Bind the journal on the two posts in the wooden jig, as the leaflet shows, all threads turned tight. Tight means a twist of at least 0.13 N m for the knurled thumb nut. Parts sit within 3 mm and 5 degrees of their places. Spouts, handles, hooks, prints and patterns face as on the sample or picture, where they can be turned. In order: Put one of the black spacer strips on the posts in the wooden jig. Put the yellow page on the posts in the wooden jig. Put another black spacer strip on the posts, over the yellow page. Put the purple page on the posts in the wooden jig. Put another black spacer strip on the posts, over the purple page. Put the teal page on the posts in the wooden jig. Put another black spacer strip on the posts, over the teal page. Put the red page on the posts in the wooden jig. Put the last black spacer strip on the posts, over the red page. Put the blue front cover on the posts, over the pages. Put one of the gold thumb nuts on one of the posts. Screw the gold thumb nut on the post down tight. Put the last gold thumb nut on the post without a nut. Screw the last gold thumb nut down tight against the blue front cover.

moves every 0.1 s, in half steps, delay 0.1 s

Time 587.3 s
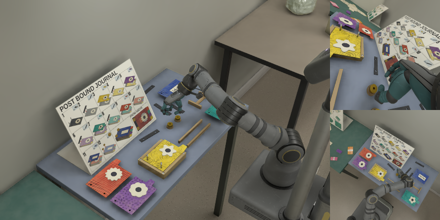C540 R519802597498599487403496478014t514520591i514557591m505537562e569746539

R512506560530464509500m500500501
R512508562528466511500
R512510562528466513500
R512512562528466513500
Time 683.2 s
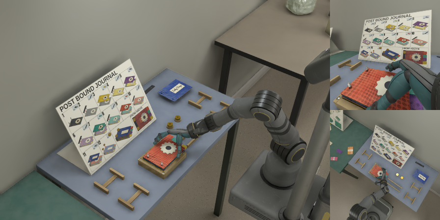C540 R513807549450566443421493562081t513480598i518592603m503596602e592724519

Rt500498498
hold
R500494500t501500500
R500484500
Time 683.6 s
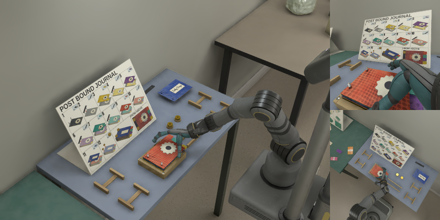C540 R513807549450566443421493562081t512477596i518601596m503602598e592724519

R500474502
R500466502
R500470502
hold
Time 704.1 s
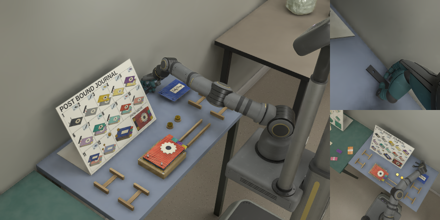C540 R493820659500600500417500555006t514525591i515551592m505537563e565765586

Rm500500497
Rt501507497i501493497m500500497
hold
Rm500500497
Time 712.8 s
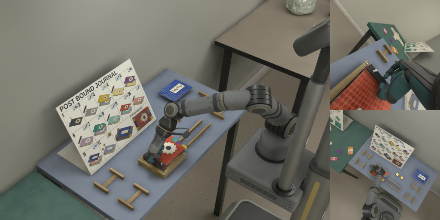C540 R502808535491599506438499422007t515524591i515550592m505538553e590731537

Rt499494500i499508500m500499503
Rt499497500m500499506
Rm500499507
R500496502t500501500m500500505
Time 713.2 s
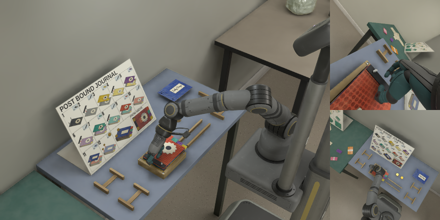C540 R502808535491599506438499422015t514519591i514557592m505537557e590731537

R500486502m500500504
R500472502
R500462502e510492498
R502458502
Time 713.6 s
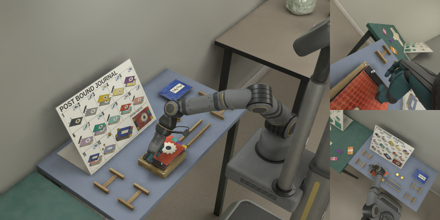C540 R502806535491599506438499422015t514520591i514559592m505536562e590730538

R502470500
R500484502
R500494502
hold
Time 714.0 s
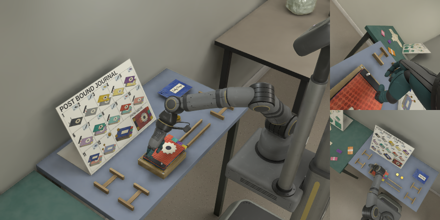C540 R502801535491599506438499422015t514520591i514559592m505536562e592729537

hold
Rt500499501i500502501m500500501
Rt500490508i499514505m499503510
Rt500474511i500533505m498523530
Rt500459504i503542499m498555533
Rt498460493i505536493m499568518
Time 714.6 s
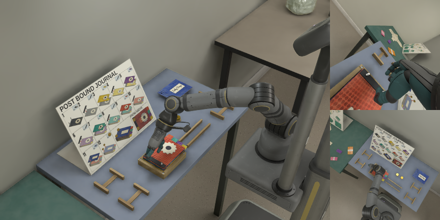C540 R502801535491599506438499422024t514515596i513567596m505537568e592729537

Rt498472488i504521492m500551501
Rt499487491m500525494
Rt500495495m500510495
Rt501498497
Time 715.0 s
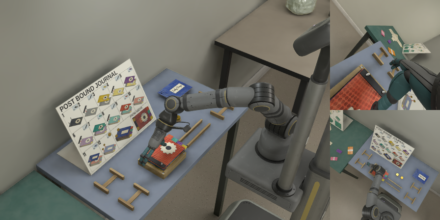C540 R502801535491599506438499422081t512471592i518609590m503605594e592729537

R500500506m500503498
R499502524496506496500
R498504558490518492500
R499506602484534487500e475508525
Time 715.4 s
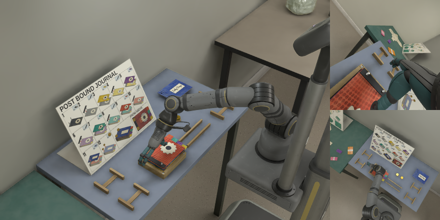C540 R502801536492599506437499422081t513469589i518610590m503610591e592729538

R505506648475550483500e465510537
R514506688467564481500e458512549
R531502719459574481500e454514568
R552498738451584486500e455516582
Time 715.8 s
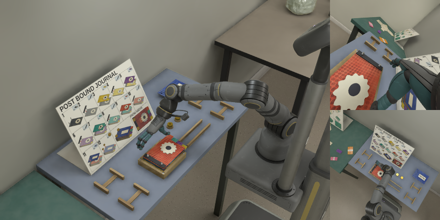C540 R502802558501600493419497442081t513469589i518610590m503610591e586731544

R576490750448588490500e461516593
R598484749448592496500e469516603
R620478738448590502500e480516607
R635474720452586508500e492516606
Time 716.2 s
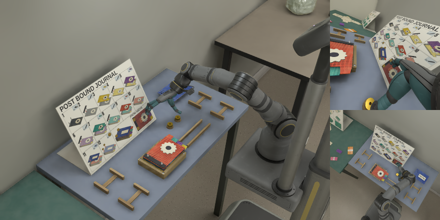C540 R513801600497593463400494492081t513469589i518610590m503610591e579733559

R645470693456578513500e501516600
R641470661464568515500e509514590
R630472628472558515500e513512576
R607478592480544513500e514508558
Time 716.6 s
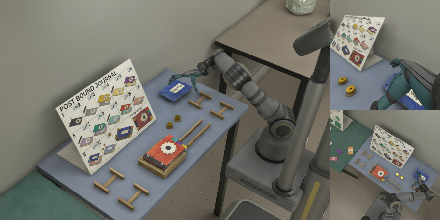C540 R536796635469579447410492542081t513469589i518610590m503610591e578736577

R576484561486530510500e511506540
R543492533492516506500
hold
R504498504500502500500
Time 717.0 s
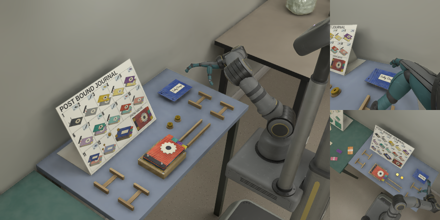C540 R551792648452570448422492562081t513469589i518610590m503610591e580737586

R500500500
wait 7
R500500498
hold
hold
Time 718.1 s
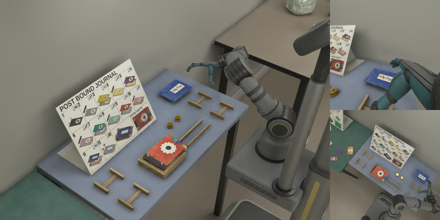C540 R551792648451570448422492562081t513469589i518610590m503610591e580737586

hold
R480502505t499502502i500498502m500497502
R460506509t499504504i500496504m500495504
R435510516t500504504i500495504
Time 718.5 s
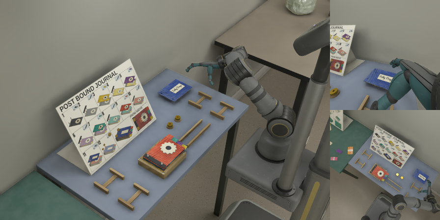C540 R549792648451570448422492562081t513470590i518609591m503609592e580737586

R419518521t500504503i500495504m500496504e478530507
R409526523i500495504m500496504e474538511
R407538523t500502502e474544515
R419552519t500502502e477546517
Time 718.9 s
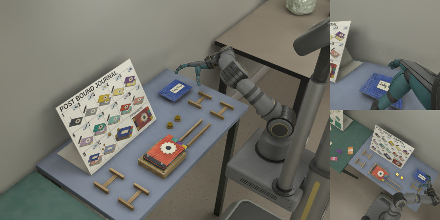C540 R535796652452570448422492562081t513474594i518603596m503604597e577742587

R437562516t500502502i500499500
R460562509t500500499i500498501m500498501
R480550507t500503502i500496502m500497501
R494532502t500501501i500501500m500500499
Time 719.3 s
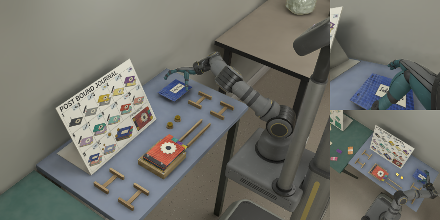C540 R525806654452570448422492562081t513475595i518600597m503602598e573750590

Rt500501501m500501499
hold
hold
hold
R502508502
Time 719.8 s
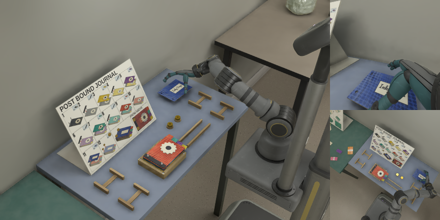C540 R524809654451570448422492562081t513477596i518602597m503602598e573752591

R502518502
R500524502
R500522500
R500518500
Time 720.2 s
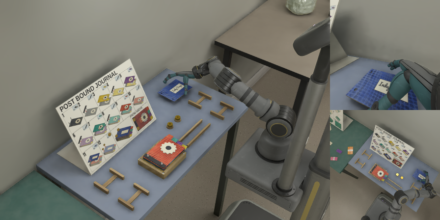C540 R524811654451570448422492562081t513477596i518602597m503602598e572753592

R502512500
hold
R500502500
hold
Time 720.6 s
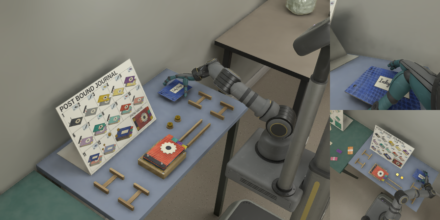C540 R524814654451570448422492562081t513477596i518602597m503602598e572754592

Rt500505503i500492505m500495504
R500500502m500495503
Ri500492504m500495503
Rt500503502m500495503
Rt500502501
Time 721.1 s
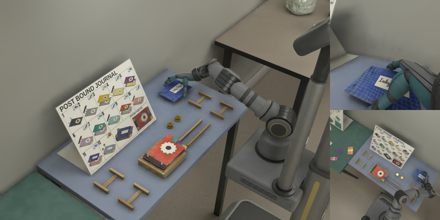C540 R524814654451570448422492562081t513481599i518594602m503597601e572754593

Rt500502501
Rt500500499i500499500m500500499
Rt500502500i500498501m500499499
hold
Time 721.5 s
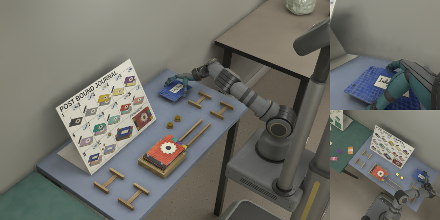C540 R524814654451570448422492562081t513483600i518592602m503595603e572754593

Rt500503501i500497501m500497501
Ri500497501
Rt500502501
Rm500497501
hold
Rt499502501m500496501
Ri500499501
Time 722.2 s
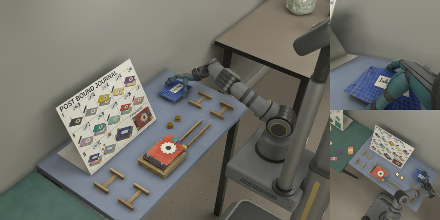C540 R524814654451570448422492562081t513484600i518590603m503595602e572754593

hold
hold
R500492500
R502484498
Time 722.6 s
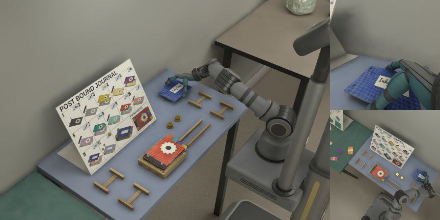C540 R524814654451570448422492562081t513485600i518590604m503595602e572754593

R504470488
R505460474e499472468
R506454444e498456444
R509458416498500500500e501444424
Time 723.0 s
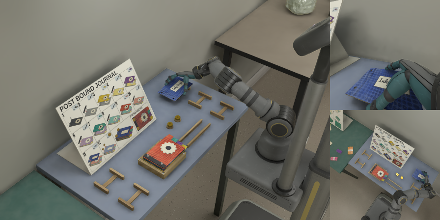C540 R525809651451570448422492562081t513485600i518589604m503595602e572751590

R508464390496500502500e511434410
R508472376e521434403
R504478370496498502500e531436401
R502484368496498502500e541440403
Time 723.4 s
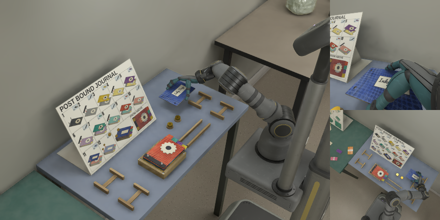C540 R526803635450569448423492563081t513485600i518589604m503595602e574740575

R498488366496498504500e549444408
R494490366496498504500e559448414
R490492368496498502500e567454420
R488494368496498502500e574460427
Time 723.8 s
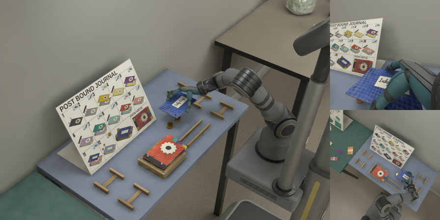C540 R526801611449567447423491563081t513485600i518589604m503595602e582730558

R484496368496498502500e578466435
R480496369496498504500e576472441
R476498369496498502500e570482446
R472498371496498502500e562492444
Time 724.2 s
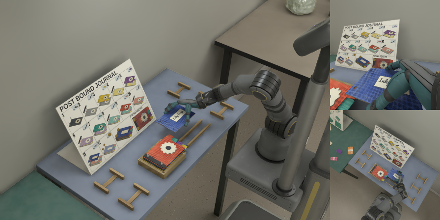C540 R523800585448565445422491562081t513485600i518589604m503595602e596723546

R468500371496498502500e554502444
R464500373496498504500e544510442
R462500379496498504500e534516445
R462502389e525512459
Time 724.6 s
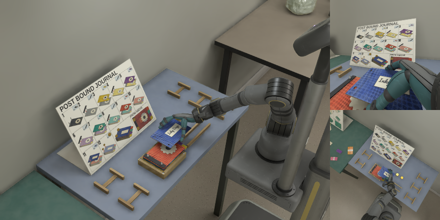C540 R517800562447563443422491562081t513485600i518589604m503595602e606723536

R467504411e515506479
R472504435e506500496
R483502465e502498502
Re500498502
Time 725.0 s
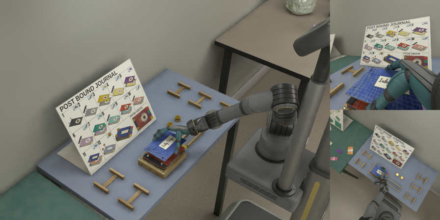C540 R511801547447562442422491562081t513485600i518589604m503595602e609725531

hold
hold
Rt500501500i500499501m501496502
R500500502
R500504502i500498501m501494502
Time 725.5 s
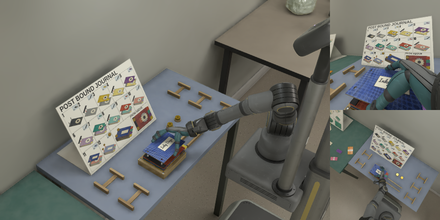C540 R511801546447562442422491562081t513485600i518589604m503595603e609724532

R502510502500500498500
R502512502
Rm500496501
R500502502500500498500m500497501
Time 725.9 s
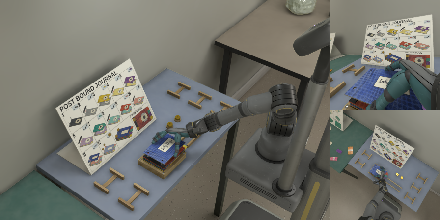C540 R511802546448563442422492562081t513484600i518587605m503594604e608725531

R500500502t500501501i500501500
hold
hold
R500500502504502500500t500501500e502498500
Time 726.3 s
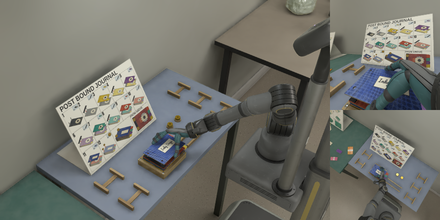C540 R511803546448563442422492562081t513483600i518587605m503594604e608725531

R498502502506504500500e504498500
R498504502
R500506502i500502499m500498500
R500506504
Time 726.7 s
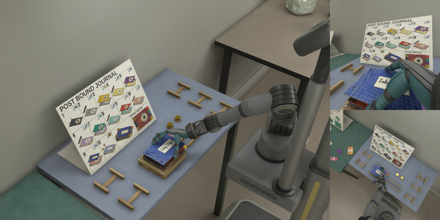C540 R511803546447565445423491563081t513483600i518587605m503594604e608725531

R500508504
R500508502
R500506502502500500500
R500506502502500498500
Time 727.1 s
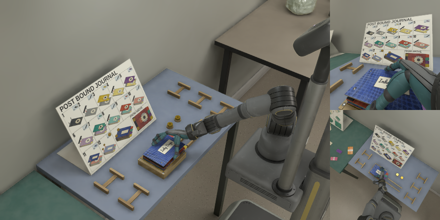C540 R511805546447565445423491563081t513483600i518586605m503594603e607726530

R500508502504500498500
R500508502
R500506502502500498500
hold
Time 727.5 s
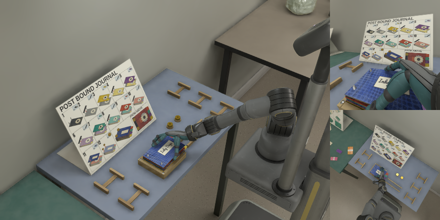C540 R511806546448566446423490563081t513483600i518586605m503594603e607727529

hold
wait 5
Rt500501500i500502499m500499500
Rt500499500i500501500m500499500
Rm500501500
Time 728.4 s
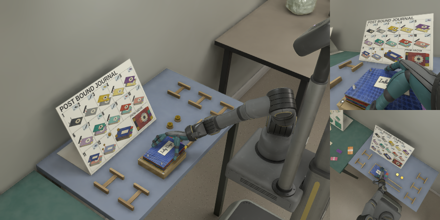C540 R511807546448567446423490563081t513483600i518586605m503594603e607727529

Rt499498499i500503499m500502499
Rt499498499i500503499m500503498
Rt500497498i500504498m500504497
Rt501494496i500513493m500507495
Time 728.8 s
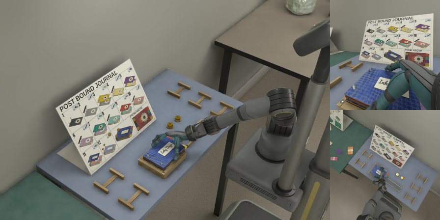C540 R511807546448567446423490563081t512481599i518589604m503597602e607727529

Rt500496497i500513492m500505496
Rt500499499i500513493
Rt500501500i500508494
hold
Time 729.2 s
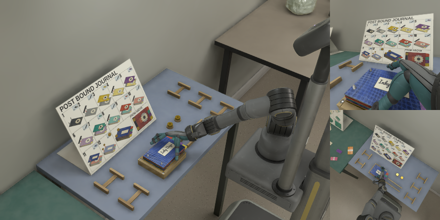C540 R511807546448567446423490563081t512476596i518598600m503602598e607727529

hold
Ri500503497
Ri500503497
Ri500503497
Ri500503497
hold
Ri501503497
Ri501503497
hold
Ri500503497
Ri500503497
Ri500503497
Ri500503497
Ri500503497
Ri500503497
Ri500503497
Ri500503497
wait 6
R502480512500496500500t500505503i500484507m501494504
R503466524502492498500t500511507i500478507m501489507
R506462552506482494500t500511507i500480505m500488507
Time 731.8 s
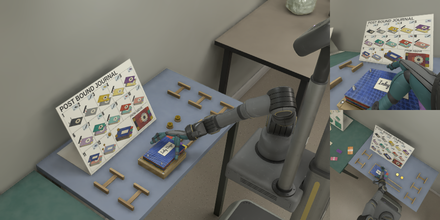C540 R511806546449567446422490562081t513478597i517598600m503601598e607726529

R508472574512474492500t500509504m500488504
R511482586516468487500t500508503i500491500m500488502
R511488584520466487500t500511502i500489500m500489501
R511492580522466485500i500489500m500488500
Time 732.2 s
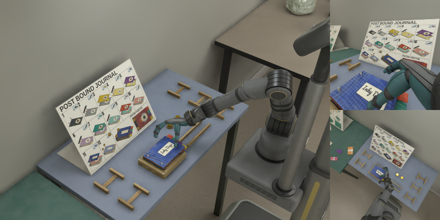C540 R513801558461573444413491548075t513491604i517574606m503584605e606720543

R510496574526466485500t500508501i500491500m500489500
R510500570527470483500t500509500m500488500
R510502564530472485500t500510500m500488500
R510502560532472485500t500509500m500495500
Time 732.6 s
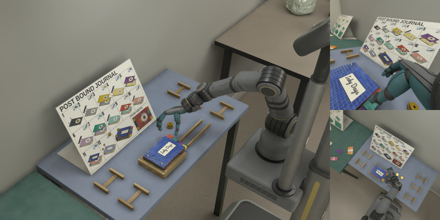C540 R515800571479584450405493529051t513503605i517564606m504570606e601720548

R508502558532472487500t500509500m500495500
R508504556534474489500t500498500i500499500m500499500
R508508554534476491500t500502499i500496499m500496499
R508510552536478493500t500502500i501500500m500499500e474516491
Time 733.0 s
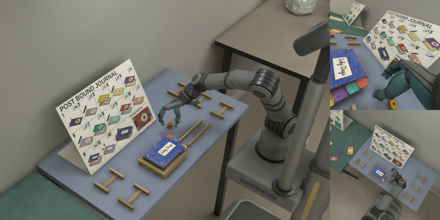C540 R516801582492594466401496512042t513509605i517563606m504564606e595723548

R508514550538478495500
R508520548538480495500t500501500i500501500
R507526544538480497500t500505499i500498499m500498499
R505532534530484497500t500503500i500501500m500500499
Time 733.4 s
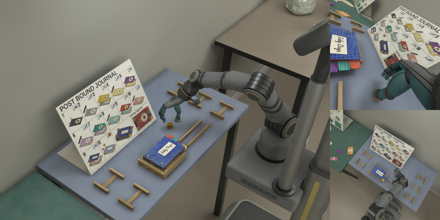C540 R518804590498599485400498499038t513512605i518563606m504563605e591726547

R505536524522488499500i500501500
R502526514t500501500m500501500
Rm500500501
hold
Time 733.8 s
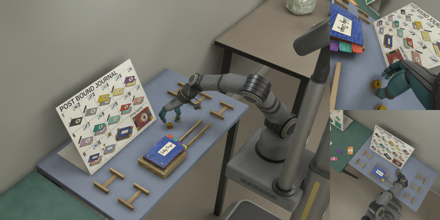C540 R518810595500600500400500491035t513515605i518563605m504563605e588727547

hold
R500506502
R500514502
R500520502
R500520500
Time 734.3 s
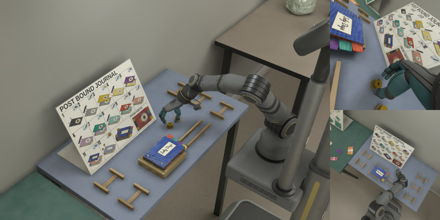C540 R518810596500600500400500491035t513516604i518563605m504563606e588728547

R500516500
R500512502
hold
R502504502
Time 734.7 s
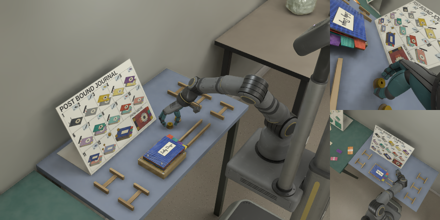C540 R518814595500600500400500491035t513516604i518563605m504563606e586729547

hold
Rt500503500i500498500m500497500
Rt500505500i500495500m500494500
hold
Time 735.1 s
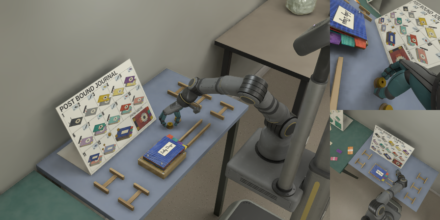C540 R519815595500600500400500491034t513516604i518562605m504562606e586729548

Rt500505500i500495500m500494500
Rt500504500i500495500m500494500
Rt500504500i500495500m500494500
Rt500504500i500495500m500494500
